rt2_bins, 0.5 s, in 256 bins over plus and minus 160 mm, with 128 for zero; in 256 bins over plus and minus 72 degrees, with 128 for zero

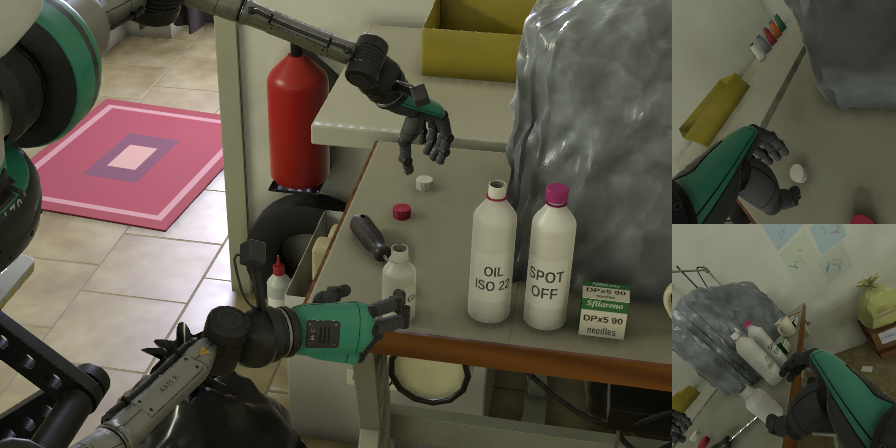R 501 180 90, 16 95 -26, 99 -16 2, 56, tips 15 11 124, 23 82 125, 6 83 125, -10 40 66, -21 39 60. L 498 638 50, 1 1 -100, -64 -77 -1, 46, tips 15 -16 124, 21 -77 126, 4 -78 125, -12 -78 122, -27 -80 109. Camera 723 -959 872, -20 84 -50, 98 22 -1

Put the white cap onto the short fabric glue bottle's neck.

0 131 133 118 134 127 127 106 128 128 128 128 128 128 128 128 128 128 128 128 128 128 128 128 128 128 128 128 128 133 128 128 128 128 128 128 128 128 128 128 128 128 128 128 128
